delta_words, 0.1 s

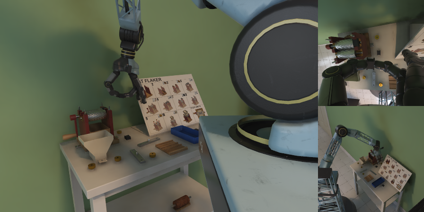R -177 153 915, -24 97 7, 89 20 40, 14, tips 0 -21 157, 30 94 177, 0 16 160, -30 103 173. Base. Camera 1155, -1 22 98, 100 4 0

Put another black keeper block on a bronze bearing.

R left 49 down 12 near 13 ccw 8 tipleft 3 close 14t500512494i500500500m500478488r500497501 B500500500
